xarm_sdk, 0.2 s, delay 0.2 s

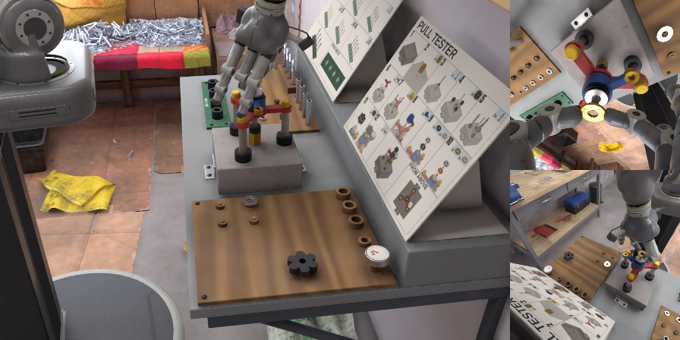R 505 -56 221, -10 26 -96, -71 -70 -12, 25, tips 0 -27 158, 30 101 173, 0 21 159, -30 100 174. Camera 220 -1124 716, 22 81 -55, 97 -26 0
arm.set_servo_cartesian([505.5, -55.6, 221.2, -173.1, 14.7, -43.5])
arm.set_gripper_position(139)
arm.move_thumb(0.0, -27.3, 157.9)
arm.move_index(30.3, 100.8, 173.5)
arm.move_middle(0.0, 20.9, 159.5)
arm.move_ring(-30.3, 100.4, 174.0)

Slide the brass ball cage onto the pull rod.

arm.set_servo_cartesian([504.3, -56.3, 197.7, -173.1, 14.5, -43.5])
arm.set_gripper_position(56)
arm.move_thumb(0.0, -23.5, 156.1)
arm.move_index(30.3, 100.4, 173.7)
arm.move_middle(0.0, 16.5, 157.9)
arm.move_ring(-30.3, 100.3, 174.0)
